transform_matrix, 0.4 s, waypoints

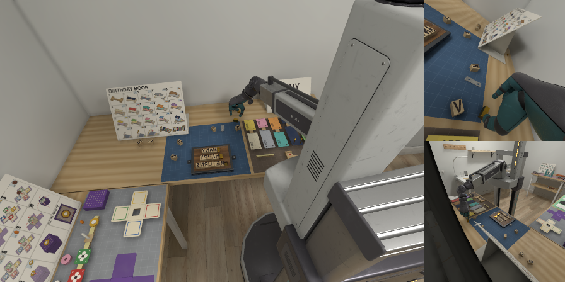R 656 183 64, -2 0 -100, 47 88 0, 20, tips 15 20 122, 15 75 123, 6 36 87, -9 31 78, -18 32 70. Base. Camera -271 419 848, 69 -6 -72, -17 -98 -8
matrix: -0.881 0.473 -0.015 0.656 0.473 0.881 0.003 0.183 0.015 -0.005 -1.000 0.064; gripper: 0.020; thumb: 0.015 0.020 0.122; index: 0.015 0.075 0.123; middle: 0.006 0.036 0.087; ring: -0.009 0.031 0.078; little: -0.018 0.032 0.070
base: 0.000 0.000 0.000

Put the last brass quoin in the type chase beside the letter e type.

matrix: -0.846 0.533 0.003 0.664 0.533 0.846 0.005 0.178 0.000 0.006 -1.000 0.056; gripper: 0.021; ring: -0.009 0.031 0.077
